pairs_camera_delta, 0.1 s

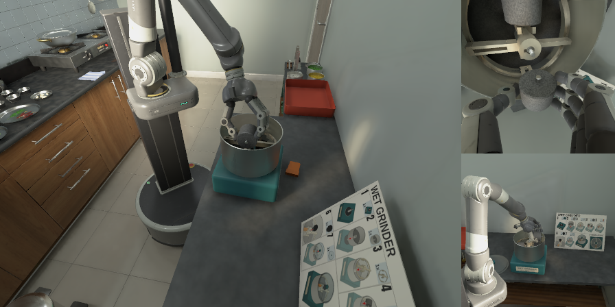R 57 -70 766, 23 95 21, 91 -13 -40, 62, tips 0 -44 176, 30 39 178, 0 41 178, -30 39 178. Base. Camera 727, -3 -75 -66

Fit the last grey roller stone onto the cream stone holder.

position x=+1 y=+27 z=+25 rotation rx=+0.0 ry=-0.1 rz=+0.1 grip=-15 thumb thumb_x=+0 thumb_y=+29 thumb_z=-7 index index_x=+0 index_y=-15 index_z=-3 middle middle_x=+0 middle_y=-16 middle_z=-3 ring ring_x=+0 ring_y=-15 ring_z=-3 | base forward=+0 left=+0 turn_left=+0.0
